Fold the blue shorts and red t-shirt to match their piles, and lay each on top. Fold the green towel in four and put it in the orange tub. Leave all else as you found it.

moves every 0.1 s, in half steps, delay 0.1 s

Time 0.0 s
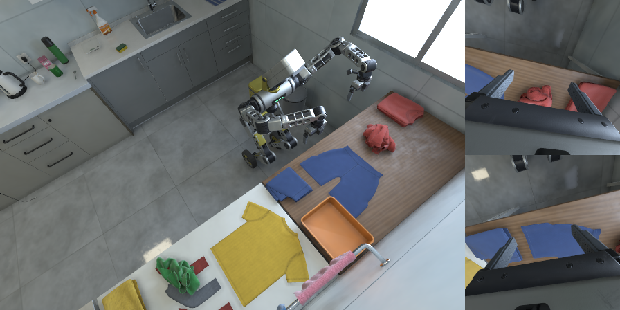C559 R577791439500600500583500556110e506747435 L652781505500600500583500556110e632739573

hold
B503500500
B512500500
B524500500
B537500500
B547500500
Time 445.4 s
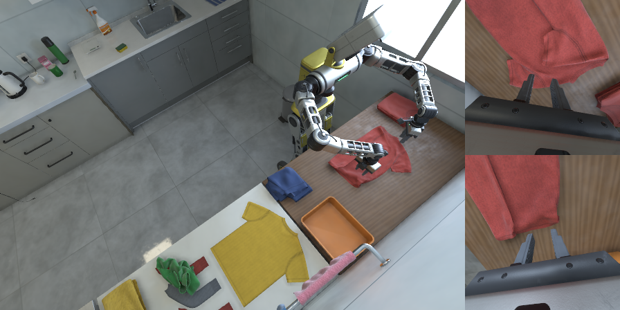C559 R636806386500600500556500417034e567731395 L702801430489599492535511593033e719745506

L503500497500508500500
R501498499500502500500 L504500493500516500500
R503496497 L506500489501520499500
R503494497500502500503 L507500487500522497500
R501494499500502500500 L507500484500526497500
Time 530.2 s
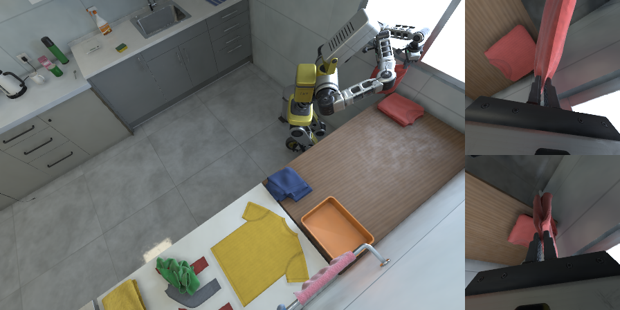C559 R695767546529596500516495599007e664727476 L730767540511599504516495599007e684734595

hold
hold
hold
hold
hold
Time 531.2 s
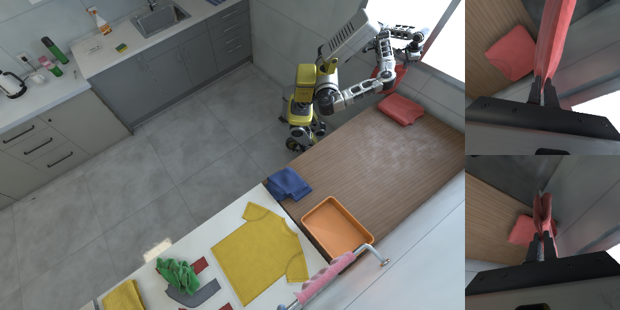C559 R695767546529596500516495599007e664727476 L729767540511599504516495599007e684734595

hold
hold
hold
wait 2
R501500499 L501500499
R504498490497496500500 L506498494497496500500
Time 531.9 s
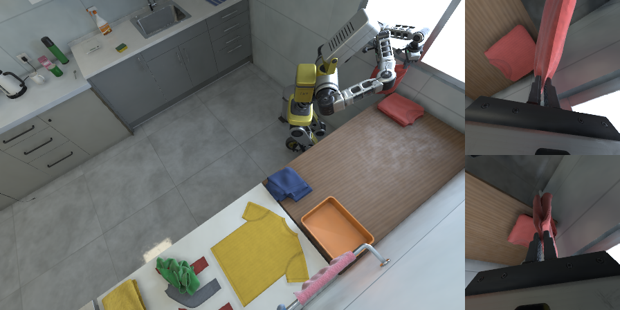C559 R695767546529596500516495599007e664727476 L729767540511599504516495599007e684734595

R510494479494492500500 L511494489494492500500
R514492472493490499500 L516492484493490499500
R517492469493488499500 L517492483492488497500
R518492465490486499500 L518492482490486496500
R520490460490486499500 L521490479490486496500
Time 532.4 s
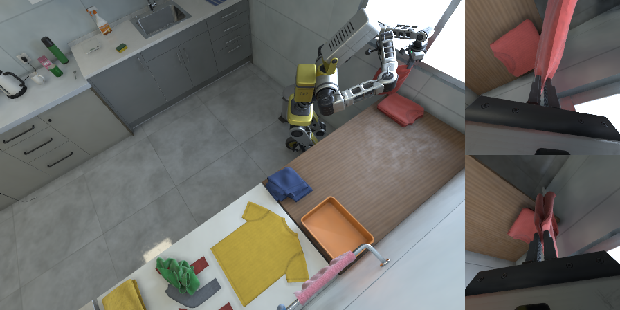C559 R697766541530595498509500600007e665726473 L733766537512599499509500600007e684734592

R521488459489486497500 L523490477489486497500
R523490458489486497500 L523490477489484497500
R524492459487484499500 L523492477489484497500
R524492459487484499500 L524492476489484497500
R524494459489486497500 L524494476487486496500
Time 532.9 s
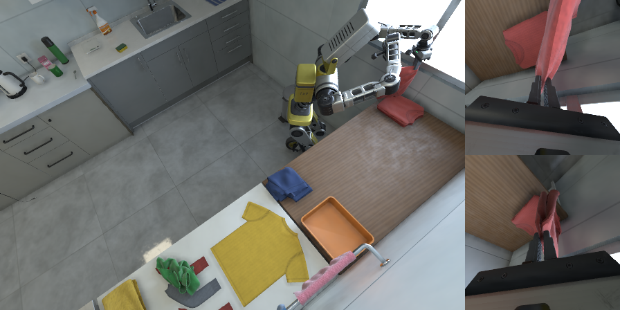C559 R704763528533594491494511599007e665724466 L739763531515598490494511599007e686734587

R524496459489486497500 L524496476487486496500
R527498459489486497500 L523498477487484496500
R528498460487486499500 L524498476487486496500
R528498460486484497500 L524498476486486497500
R528498458487484496500 L524498476486484497500
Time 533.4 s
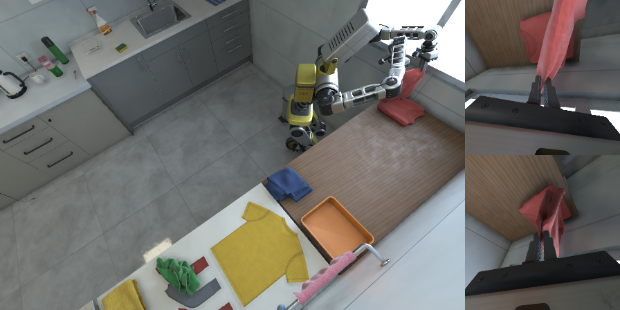C559 R710763518536592486482521596007e664724460 L745763525520596482483521596007e686734583

R530498456487486496500 L525500475487484496500
R530498456484486496500 L525500475486484494500
R531498458484484496500 L525498475484486496500
R530498459486484494500 L527498476484486496500
R531498458487486496500 L525498475486486494500
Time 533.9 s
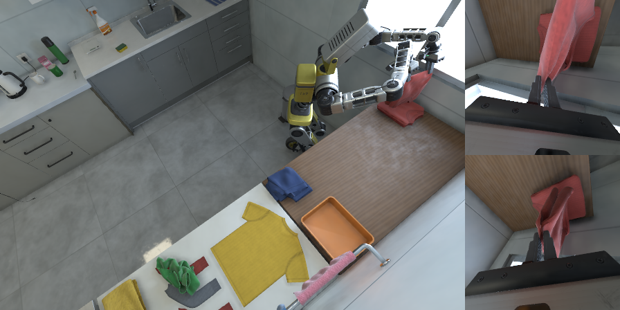C559 R719762506542588479469536588007e664723454 L752762517527592472469536588007e687736579

R528498460487488496500 L524498473486486494500
R527498462486488494500 L523498475487488496500
R527498462486488494500 L523498477489488494500e500498489
R528500463489490494500 L521500476487490493500
R527502465489492494500 L521500476487490493500
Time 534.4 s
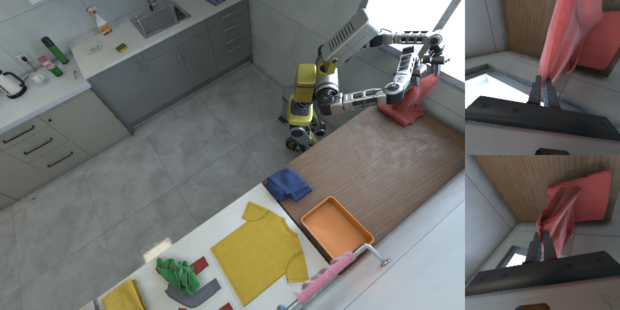C559 R727762495549583474461547579007e663723449 L759762511535587465461547579007e688737575

R525504466487490493500 L523504475489490494500
R527506465489490492500 L523506475487490493500
R527508465490492493500 L521508473487490493500
R527508467489492494500 L521508476490492493500
R523508472489492494500 L518508479490494493500
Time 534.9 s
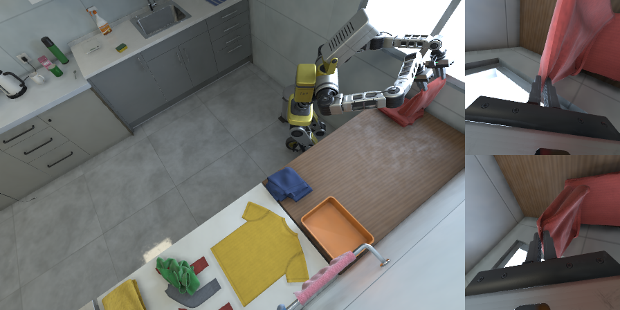C559 R734763486556578470458557571007e662724444 L764763504542581459458557571007e688739571

R518506473492494494500 L516506482490494493500
R516506479493494496500 L514504486492494494500
R513506484494496497500 L510504487494496497500
R507504490497498497500 L506504492
L503500497499498499500
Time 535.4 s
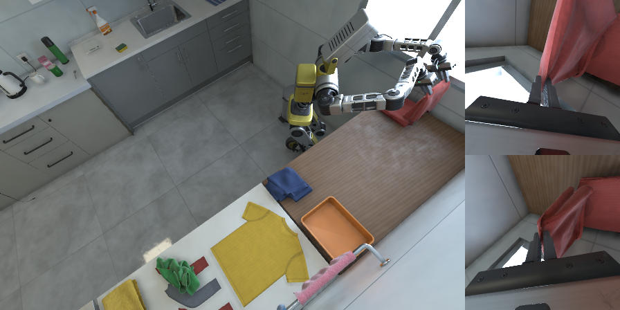C559 R739765480561573468457564564007e661725441 L768765499548576456457564564007e688741569

hold
hold
hold
hold
hold
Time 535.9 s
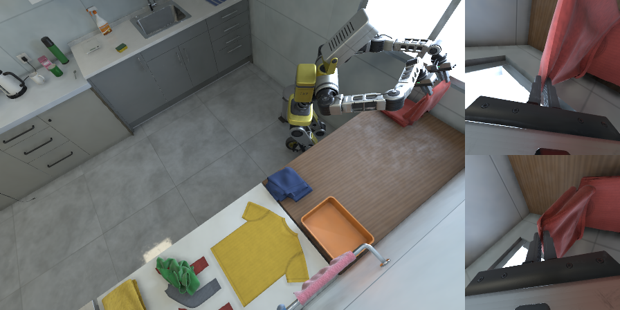C559 R739765479561572468457564564007e661725440 L769765499549575456457564563007e688742569

hold
L500500500
hold
hold
hold
hold
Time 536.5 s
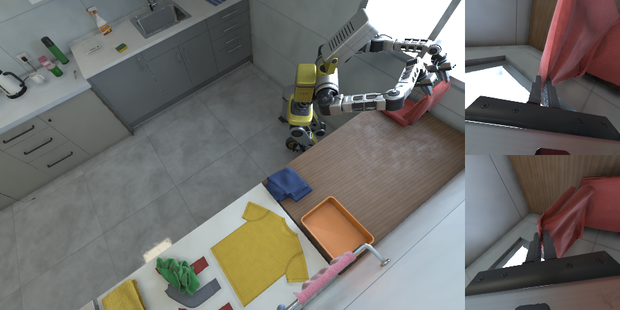C559 R739765480561572468457564564007e661725440 L768765499549575456457564563007e688742569

hold
R504498493496500499500 L504500493496500499500
R511498486492500494500 L510500484493500496500
R516500479489500492500 L514500477490500493500
R516500476487500493500 L516500476489500492500
R517500475487500493500 L518502476486500492500
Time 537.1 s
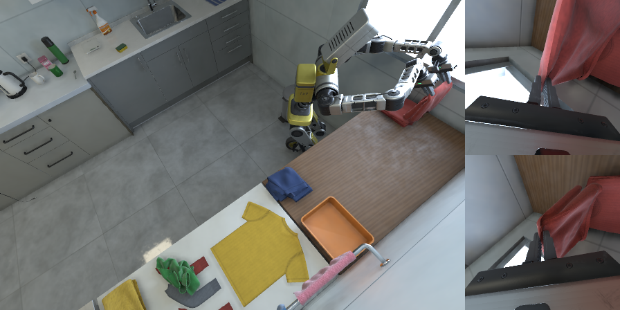C559 R741765477563569464460569560007e661725440 L770765496551572453459568561007e688743567

R514500477489500492500 L517502477486500492500
R511502480490500493500 L513502482490500493500
R508504486493500496500 L508504486494500494500
R506510492 L507512490
R504518496 L504518496
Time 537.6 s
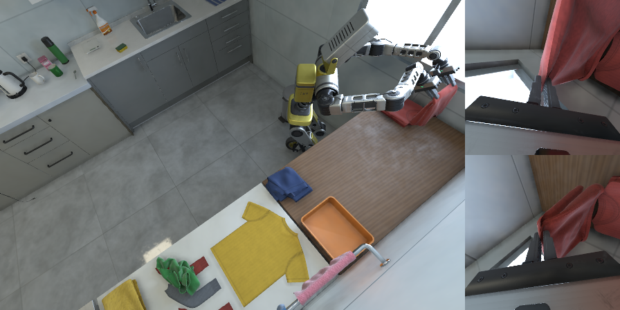C559 R745766471567561458464576554007e661726440 L774766491555564446464576554007e688746564

R503526497 L501524496
R501530499 L501530499
R500532500 L501534499
R500532500 L500532500
R496528504e503510500 L496528504e501510513
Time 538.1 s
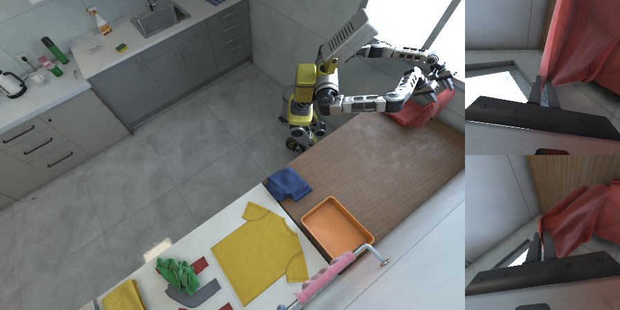C559 R745773470567561458464576553007e662729439 L775773490555564446464576554007e688750564

R493526510e504514501 L494524511e501508524
R487524518 L489522520
R484522524 L484524524
R482520527 L482522527
R480522528 L480520528
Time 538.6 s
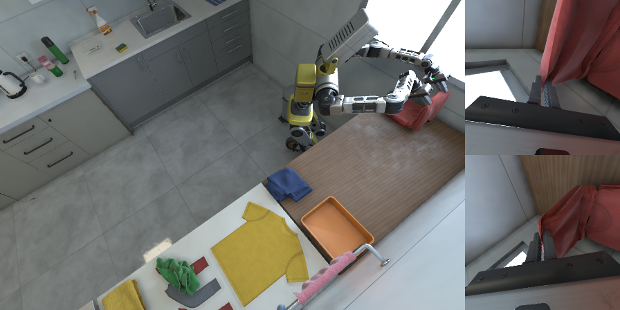C559 R743780474567561458464577553007e663732441 L772780494555564446464576554007e689753571

R479522530 L479522530
R477520531 L479522533
R477520534 L477520534
R476520535 L476520535
R476520535 L477520537
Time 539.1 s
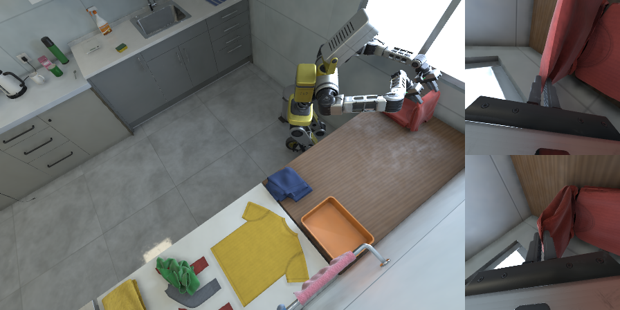C559 R737785482567561458464577553007e665734445 L767786502555563446465577554007e687757585

R475522537 L477522537
R475524537 L475524537
R475526540 L473526538e484506547
R475526540 L475528540
R473528538 L475528540
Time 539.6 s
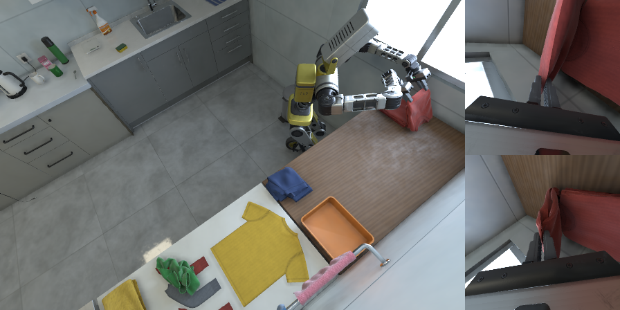C559 R731792492567561458464577553007e667737452 L760792512555563446465577554007e684760597

R475530537 L475530537
R473532538 L475532537
R475534537 L476534538
R476534538 L475536540
R475538540 L475536540
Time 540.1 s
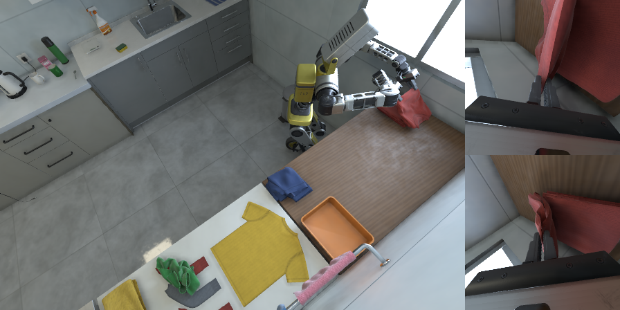C559 R724799502567561458464577553007e669742460 L753799521555563446464577554007e678764609

R473538538e501532535 L475538537
R476536533e500532528 L477536534
R480532528 L482534530
R483530525 L483530525
R484528524 L484526521
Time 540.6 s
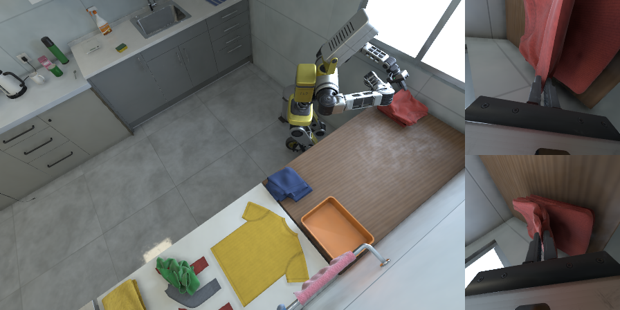C559 R718809511567561458464577553007e669749469 L747809531555563446464577554007e671767617

R486526520 L487524518
R487524518 L487524518
R490520516 L490522518
R490518516 L490520516
R492516511 L493516510
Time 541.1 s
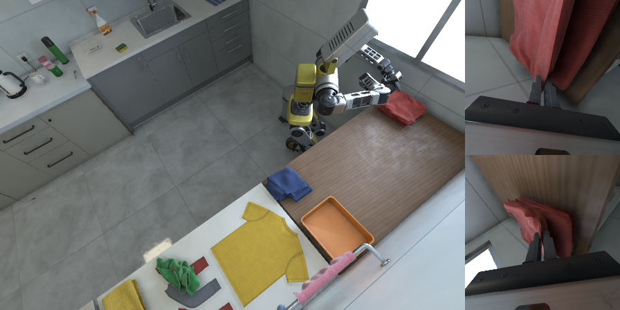C559 R714816517567561458464577553007e668754475 L743816537555563446464577554007e667769621

R494512508 L494512508
hold
R497502503
hold
hold
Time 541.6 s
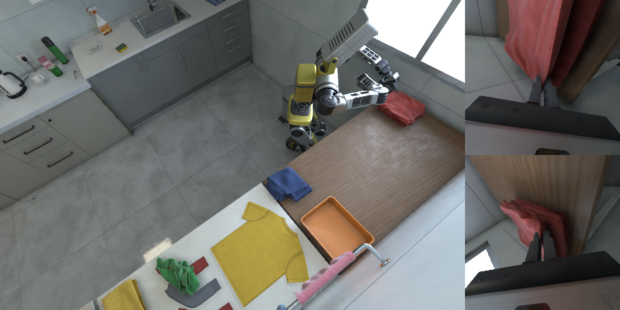C559 R712819519567561458464577553007e667756477 L742819539555563446464577554007e665770623

R500500500
hold
R500502500
R500504500 L500504500
R500504500500500500515 L500506500500500500515
R500502500
hold
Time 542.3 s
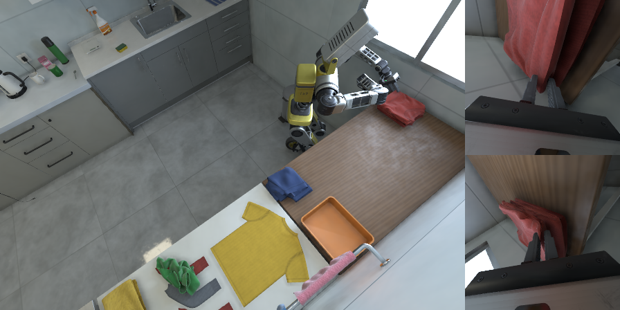C559 R712820519567561458464576553021e667756477 L742820539555564446464576554022e665770623

hold
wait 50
R499498501 L497498503
R492492506 L492490508
R483486511 L487484513
R480484511 L486482514
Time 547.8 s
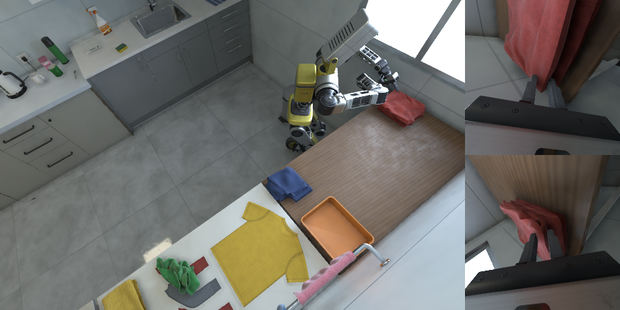C559 R711819520567561458464576553022e667756478 L740819540555564446464577554022e665769624

R482484510 L486484514
R483484511 L486484514
R484482510 L487482513501500501500
R492480503504502499500 L493478507506502503500e501480504
R497478500508504500500 L499476501510504504500e510476499
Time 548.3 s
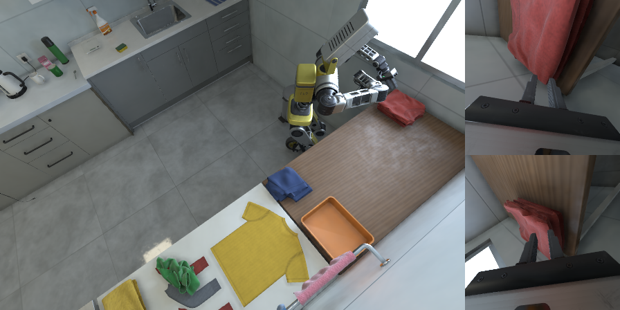C559 R706814523567561458464576554022e667754479 L737814544555564447464576554022e661767628

R500476497510506501500 L500472497513504504500
R499474496511508500500 L500470497513504504500
R499472496511508500500 L500468497513504504500
R497474492511508500500e504494479 L501470496516506504500
R492476483514510500500e506498469 L501472493516506504500
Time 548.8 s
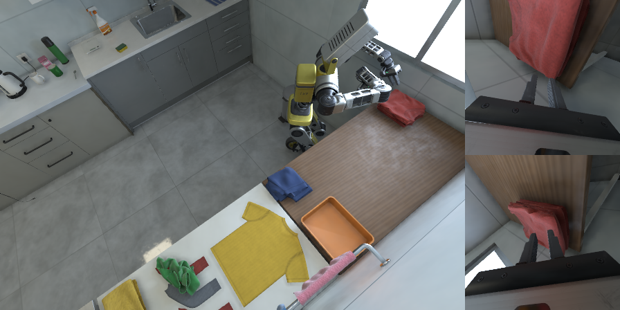C559 R706808522565565460467571562022e668750476 L737807544551571452464569563022e664761626

R486478472517514500500e504488459 L501474487516506504500e511494492
R476476459518516499500e504464453 L501474479517508506500e528482475
R467476448518516499500e500450446 L500476472518508507500
R462478436520518500500e494440438 L503474469517508506500
R459478431521520501500e490444431 L501474465517510506500
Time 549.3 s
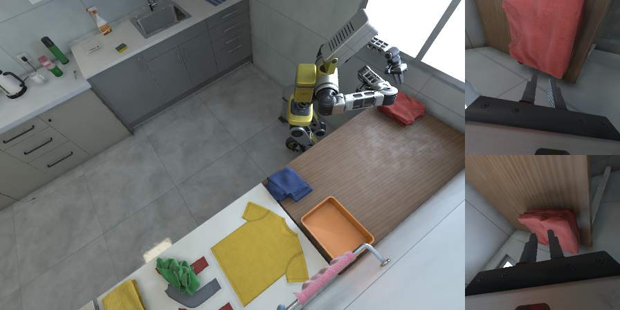C559 R701801513561570463476560576022e669744464 L737800539544580460465556575022e671757620

R456480431520520500500e484444431 L501476465517510506500
R456480431518518501500e480456429 L501478465514508506500
R459482434516516501500e479476428 L503482469513508504500
R465486442514516500500e479486434 L503484472513506504500
R473490456511512500500 L501486479511506503500
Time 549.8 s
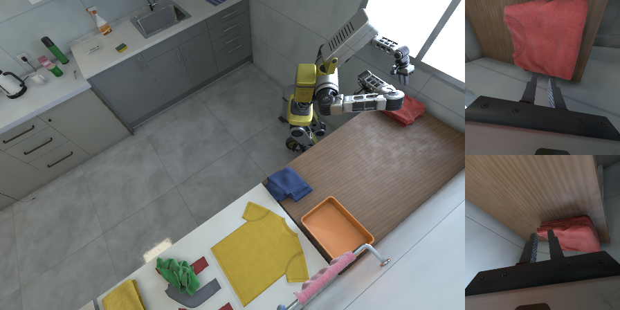C559 R688795493554577467491544589022e664731445 L738793529536588470470542586022e679752608

R482492470508508500500 L500490486507504501500
R490496484 L501496493
R497500497501502501500 L500500497
R500500500
hold
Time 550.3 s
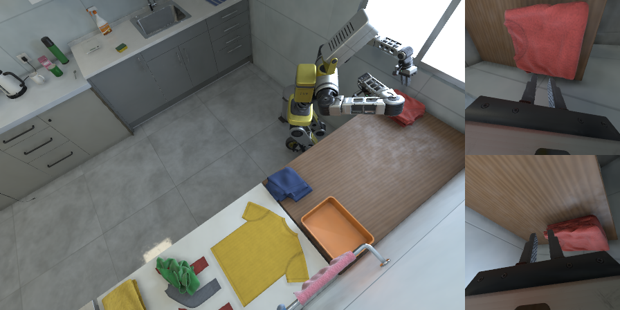C559 R685794488553579469496539592022e661730436 L738791527535590473472538588022e682750603

R500500500 B500500498
B498500493
B494500484
B491500474
L499498499 B488500465
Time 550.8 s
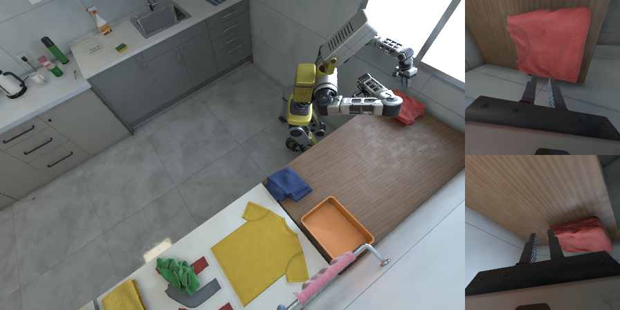C559 R682794485551579467499539592022e658730435 L736791522534590472474538589022e683750601

B485501457
R499500499 L500500497 B482501449
L499498499 B480501441
B478501435
B476502430
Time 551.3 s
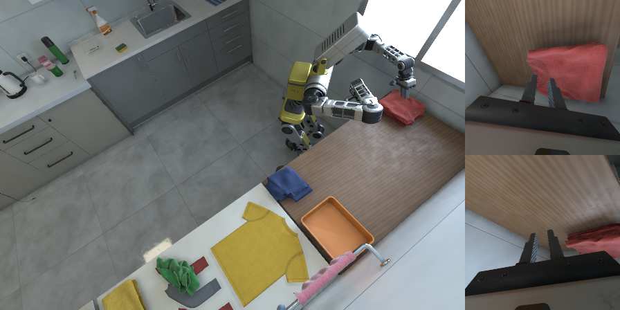C559 R665794471544579458516539591022e634730427 L725791497528590466491538592022e687750587

L500500500 B474502425
L499500499500502500500 B473502422
R499500499 L499500499 B473502420
B473502419
B472502419
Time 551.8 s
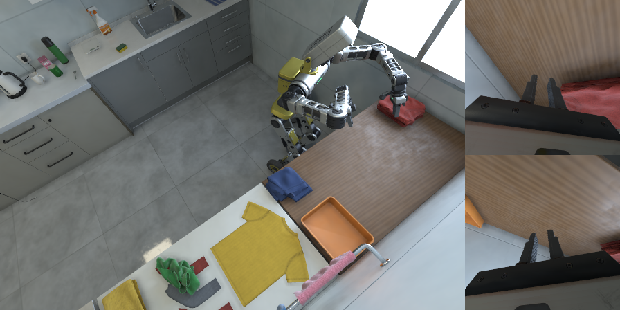C559 R635794457531579447541539582022e593730423 L700791464517590459519537591022e689750561

B472502420
B474502423
B475502427
B477501431
B478501437
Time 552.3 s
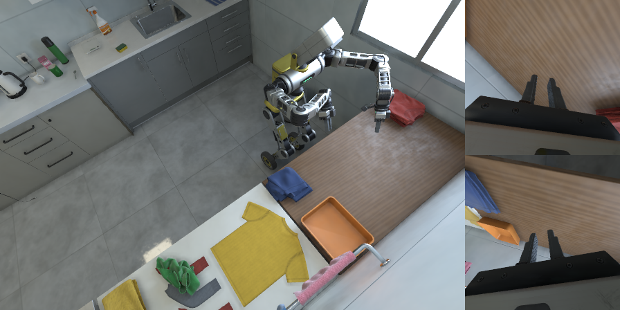C559 R601794452514579441563539567022e551730432 L666791440504590456544537581022e683750536

B481501444
R503500500 B483501451
L503500500 B486501459
B489500467
L501500501 B492500477
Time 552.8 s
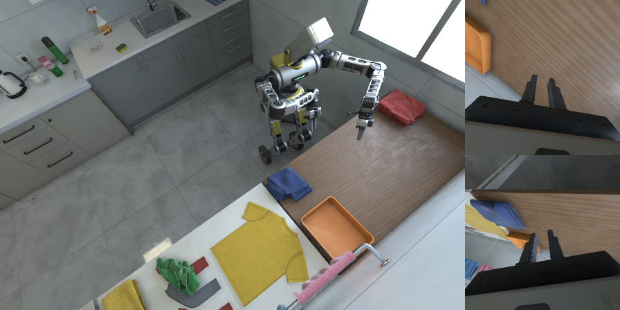C559 R579794454503579439575539554022e524730445 L640791431496590456559537572022e675750520

L501500501 B496500486
R503500500 L504500501500498500500 B499500494
R503500500 B500500492
B500500481
L497500500 B500500467
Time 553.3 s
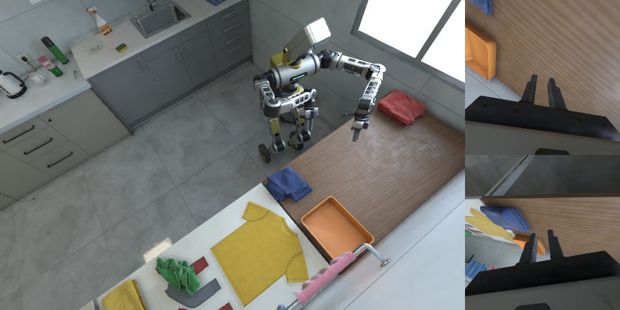C559 R574794454499579439577539550022e518730449 L634791428494590456562537569022e673750516

B500500456
R499500499 B500500446
R497500500 L497500500 B500500438
B499500431
B499500426
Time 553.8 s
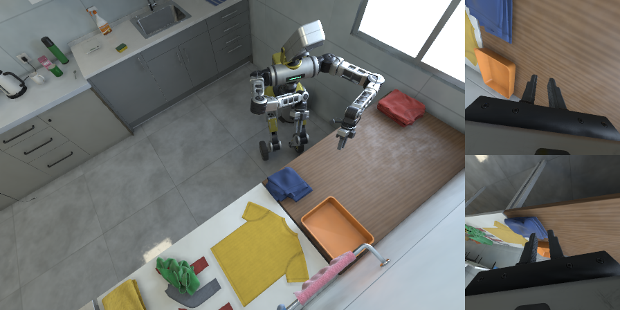C559 R555794452488579440586539534022e501730456 L609791415486590458574537556022e665750495

B500500423
B501500423
L499500499 B500500425
B500500429
B500500434
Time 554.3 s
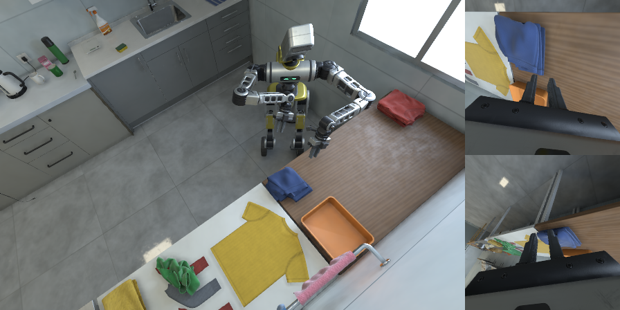C559 R527794456471579446592539508022e476730476 L568791405475590464587537533022e644750467

L503500500 B500500442
B500500451
B500500462
R501500499 B500500473
L501500499 B500500486
